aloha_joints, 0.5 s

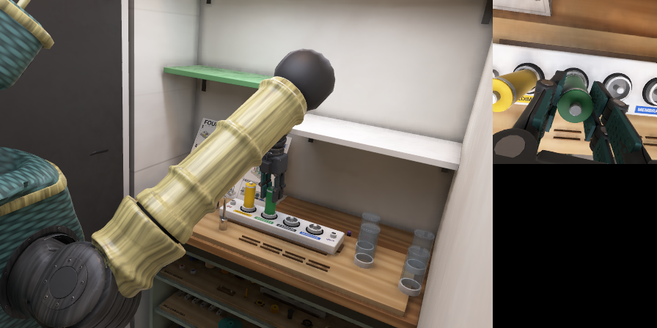R joints 136 24 27 89 -46 -57 45, 853 -240 959, 12 -3 -99, -25 -97 0, 33. Torso joints 521. Base. Camera -314 -626 1479, 87 36 -33, 41 -91 9
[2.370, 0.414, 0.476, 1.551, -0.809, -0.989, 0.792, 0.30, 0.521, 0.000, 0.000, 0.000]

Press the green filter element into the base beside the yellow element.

[2.362, 0.411, 0.470, 1.555, -0.810, -0.974, 0.794, 0.22, 0.521, 0.000, 0.000, 0.000]
